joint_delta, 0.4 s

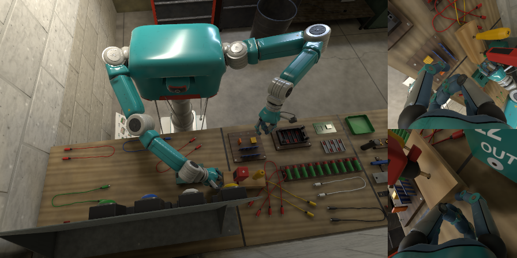R joints 77 -3 -51 36 -93 56 -46, 549 173 909, 6 68 -73, -6 -73 -68, 0, tips 0 22 80, 15 0 123, 0 -7 98, -16 0 123. L joints 88 108 -77 137 -88 63 60, 385 361 1064, 44 -9 -89, 89 16 42, 0, tips 0 -22 80, 15 0 123, 0 8 98, -15 0 123. Torso joints 443. Base. Camera 715 26 1860, -42 4 -91, 7 100 1

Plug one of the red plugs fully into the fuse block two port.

R449639477755471531632500t500501505i500500500m500490489r500500500 L500501500500500500500500t500499505i500500500m500509489r500500500 B500500500
